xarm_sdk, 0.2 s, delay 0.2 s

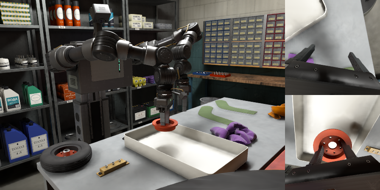R 589 -1 116, 0 0 -100, 50 -87 0, 58. L 472 248 121, 0 0 -100, -79 62 0, 110. Base. Camera 1245 -662 460, -75 62 -23, 64 77 -3
right.set_servo_cartesian([588.9, -0.8, 116.2, 180.0, -0.1, 30.1])
right.set_gripper_position(449)
left.set_servo_cartesian([472.2, 248.2, 120.6, 179.9, -0.1, -128.0])
left.set_gripper_position(850)
base.move(0.0, 0.0, 0.0)

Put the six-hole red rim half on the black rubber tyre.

right.set_servo_cartesian([588.6, -0.4, 117.0, 180.0, -0.2, 30.1])
right.set_gripper_position(476)
left.set_servo_cartesian([471.9, 248.6, 120.6, 180.0, -0.1, -128.0])
base.move(0.0, 0.0, -0.4)
